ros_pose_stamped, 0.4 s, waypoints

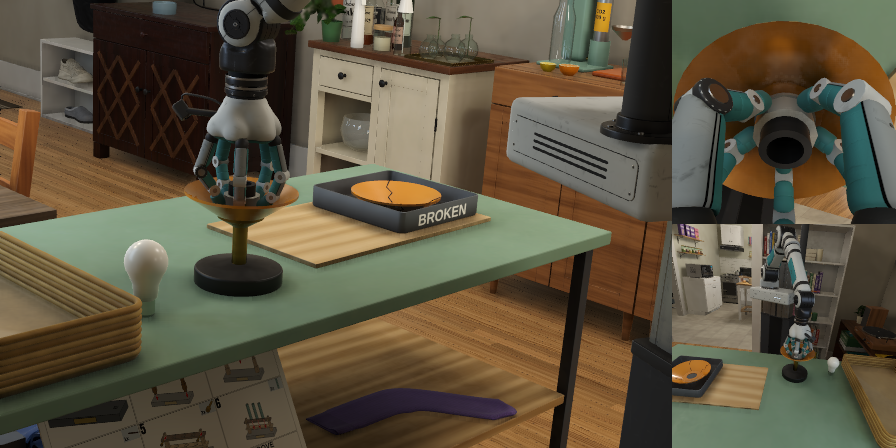R 493 443 128, 0 0 -100, -5 -100 0, 46, tips 0 -30 146, 30 -10 146, 19 25 146, -19 25 146, -28 -9 146. Camera -991 922 554, 88 -37 -28, -37 -93 7
pose: {position: {x: 0.4931, y: 0.4433, z: 0.1280}, orientation: {x: -1.000, y: 0.027, z: 0.002, w: 0.001}}
gripper: {position: 0.0464}
thumb: {thumb_x: 0.0000, thumb_y: -0.0305, thumb_z: 0.1459}
index: {index_x: 0.0299, index_y: -0.0099, index_z: 0.1456}
middle: {middle_x: 0.0191, middle_y: 0.0254, middle_z: 0.1461}
ring: {ring_x: -0.0185, ring_y: 0.0252, ring_z: 0.1461}
little: {little_x: -0.0284, little_y: -0.0091, little_z: 0.1463}

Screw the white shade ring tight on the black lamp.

pose: {position: {x: 0.4941, y: 0.4423, z: 0.1265}, orientation: {x: -0.955, y: 0.297, z: 0.002, w: 0.000}}
gripper: {position: 0.0314}
thumb: {thumb_x: 0.0000, thumb_y: -0.0159, thumb_z: 0.1394}
index: {index_x: 0.0110, index_y: -0.0045, index_z: 0.1366}
middle: {middle_x: 0.0055, middle_y: 0.0083, middle_z: 0.1366}
ring: {ring_x: -0.0055, ring_y: 0.0074, ring_z: 0.1361}
little: {little_x: -0.0075, little_y: -0.0025, little_z: 0.1360}
